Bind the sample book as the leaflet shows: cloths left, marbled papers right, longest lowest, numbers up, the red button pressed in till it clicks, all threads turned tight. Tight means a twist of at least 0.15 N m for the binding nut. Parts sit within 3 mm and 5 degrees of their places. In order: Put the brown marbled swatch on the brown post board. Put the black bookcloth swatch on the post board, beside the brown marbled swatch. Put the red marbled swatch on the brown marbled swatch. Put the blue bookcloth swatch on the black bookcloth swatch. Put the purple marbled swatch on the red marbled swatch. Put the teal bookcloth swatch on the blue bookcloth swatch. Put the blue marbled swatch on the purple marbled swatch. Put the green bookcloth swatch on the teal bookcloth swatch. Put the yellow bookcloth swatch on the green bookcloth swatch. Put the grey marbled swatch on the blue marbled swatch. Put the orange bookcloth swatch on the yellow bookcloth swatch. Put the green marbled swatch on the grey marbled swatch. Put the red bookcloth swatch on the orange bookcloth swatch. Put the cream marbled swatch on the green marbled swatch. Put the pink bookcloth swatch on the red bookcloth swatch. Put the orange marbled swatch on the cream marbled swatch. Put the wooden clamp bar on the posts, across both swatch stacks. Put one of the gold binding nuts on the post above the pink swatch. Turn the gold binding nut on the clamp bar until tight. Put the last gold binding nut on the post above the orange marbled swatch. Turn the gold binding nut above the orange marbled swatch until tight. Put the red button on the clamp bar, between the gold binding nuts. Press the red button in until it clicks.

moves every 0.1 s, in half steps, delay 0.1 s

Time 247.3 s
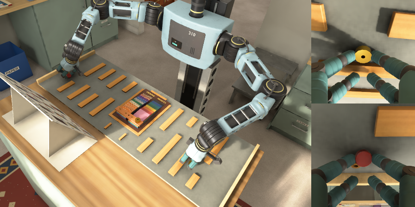C546 R401708502460586531439500421020t518483631i519519631m481514630r481485630e443643558 L550710377480597513445500417018t519517630i519483631m481489629r481511628e622652416

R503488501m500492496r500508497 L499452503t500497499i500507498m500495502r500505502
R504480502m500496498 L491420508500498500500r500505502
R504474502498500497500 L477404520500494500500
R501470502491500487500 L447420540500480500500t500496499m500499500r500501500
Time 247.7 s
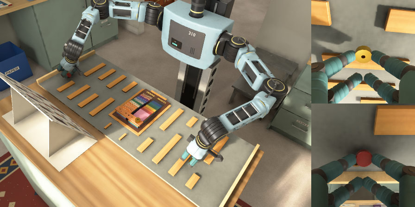C546 R401707502460586531439500421018t518484631i519519631m481506627r481493627e443642558 L550704378480597513445500417018t519517630i519483631m481490628r481510628e623650416

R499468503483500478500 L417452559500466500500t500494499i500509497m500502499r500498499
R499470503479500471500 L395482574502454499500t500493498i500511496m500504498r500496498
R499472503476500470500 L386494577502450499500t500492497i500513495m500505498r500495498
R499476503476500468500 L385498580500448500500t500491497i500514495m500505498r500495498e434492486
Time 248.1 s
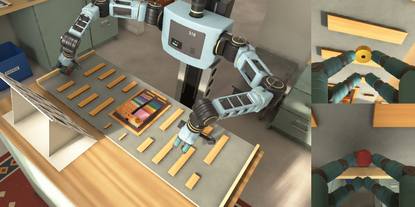C546 R401702502469592524439500421018t518484631i519519631m481506627r481493627e443641561 L538694386478597510459500409018t519517631i519483631m481491628r481510628e618647415

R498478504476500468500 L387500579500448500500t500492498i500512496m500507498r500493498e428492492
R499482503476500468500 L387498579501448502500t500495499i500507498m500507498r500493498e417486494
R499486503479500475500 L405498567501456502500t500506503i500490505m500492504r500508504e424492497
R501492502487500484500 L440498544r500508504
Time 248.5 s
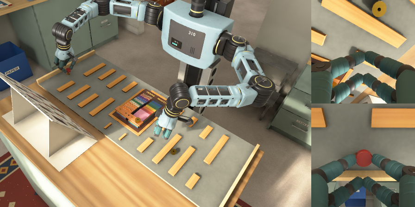C546 R401698502487599511439500421018t518484631i519519631m481506627r481493627e443641565 L519694399477597503488500401000t519508628i519496627m481494627r481506627e606646414

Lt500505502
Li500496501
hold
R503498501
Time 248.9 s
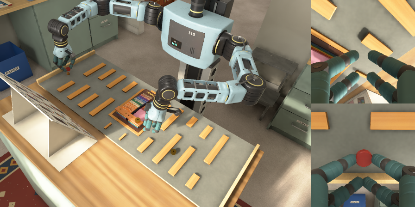C546 R401698502493600505439500421018t518484631i519519631m481506627r481493627e443642566 L511693404476597500500500400012t519514631i519486631m481486631r481514631e600645414

hold
Lt500503500i500498500m500497500r500503500
R503498501 L514498493500504500500t500510500i500490500m500490500r500510500
L534498482500512500500
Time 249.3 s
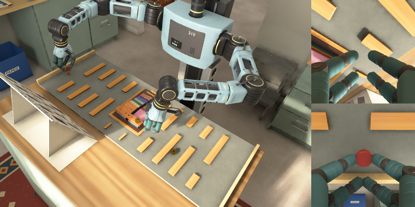C546 R401698502493600505439500421018t518484631i519519631m481506627r481493627e443642566 L511693404476597500500500400013t519515631i519485631m481485631r481515631e600645414

L557500467500522500500
L577504454500532500500
L582512451500538500500
L579522453500542500500
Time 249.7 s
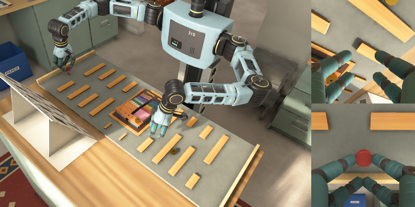C546 R401698502493600505439500421018t518484631i519519631m481506627r481493627e443642566 L518694400476597503489500401031t519524631i519476631m481477631r481524631e606646414

L564528463500542500500
L550532470500542500500
L535528480498538501500
L525522486498530501500
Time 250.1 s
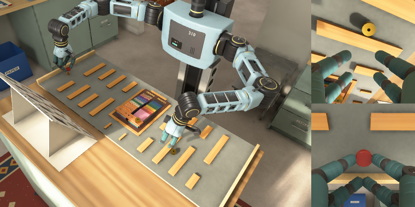C546 R401698502493600505439500421018t518484631i519519631m481506627r481493627e443642566 L529698392477597509466501406032t519524631i519476631m481476631r481524631e614648414

L514514493498520501500
hold
L504500499500504500500
hold
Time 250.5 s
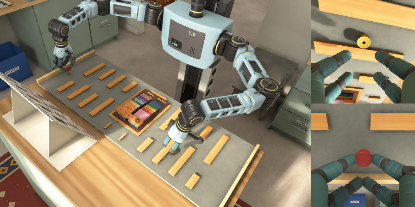C546 R401698502493600505439500421018t518484631i519519631m481506627r481493627e443642566 L532701390478597511453500412032t519524631i519476631m481476631r481524631e615649415

hold
hold
L501510502500508500500
L502524503500516500500
L504538502499522498500
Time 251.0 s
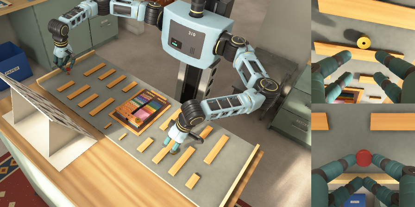C546 R401698502493600505439500421018t518484631i519519631m481506627r481493627e443642566 L533701390479597512451500413032t519524631i519476631m481476631r481524631e615649415

L504542502499522498500
L501538502
L501528502500508500500t500495500i500506500m500505500r500495500
L501518502i500510500
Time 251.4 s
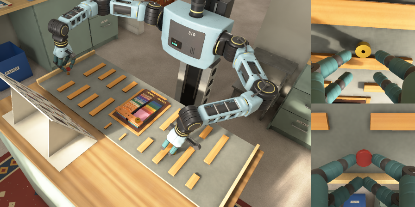C546 R401698502493600505439500421018t518484631i519519631m481506627r481493627e443642566 L533708390481597514441500419032t519524631i519476631m481476631r481524631e613652415

Lt500495500i500505500r500495500
L503502501t500495500i500505500m500505500r500495500
Lt500501500i500500499r500495500
Lt500499500i500502500m500501500r500499500
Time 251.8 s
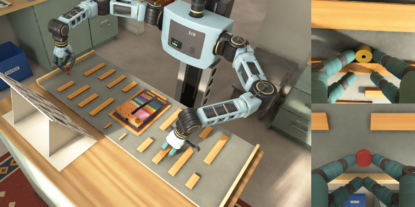C546 R401698502493600505439500421018t518484631i519519631m481506627r481493627e443642566 L533710391481597514440500420022t519519631i519482631m481481631r481518631e613652415

Lt500495498i500508497m500505498r500494497
Lt500491497i500514495m500511496r500489495
Lt500488496i500517493m500514494r500486494
hold
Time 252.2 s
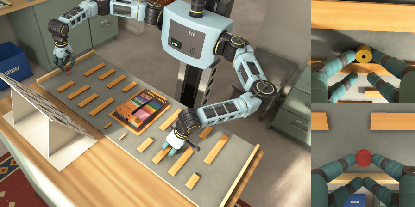C546 R401698502493600505439500421018t518484631i519519631m481506627r481493627e443642566 L533710390481597514440500420020t519519631i519483631m481487629r481512629e613652415

L501498502i500517494
L501486502m500504498
L501474502
L501468502
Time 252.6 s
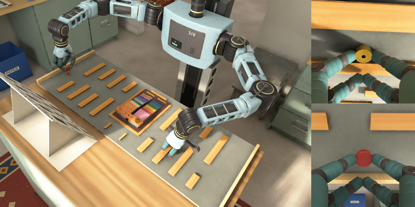C546 R401698502493600505439500421018t518484631i519519631m481506627r481493627e443642566 L533710390481597514440500420018t519518631i519483631m481493627r481506627e613652415

L504474502
L504484502
hold
hold
